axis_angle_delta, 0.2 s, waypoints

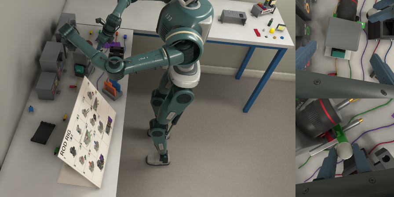R 468 -51 130, 35 -2 -94, -41 -90 -13, 31. L 563 63 201, -9 -45 -89, -98 19 1, 106. Base. Camera 244 1196 1226, -5 -63 -77, -99 -5 10

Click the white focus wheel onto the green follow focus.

right position: 0.7 0.9 -2.5; rotation: -0.53 -0.19 0.83 12.1; gripper: 2.0
left position: 0.5 0.0 -2.1; rotation: 0.06 -0.09 0.99 1.2
base: 0.0 0.0 0.0
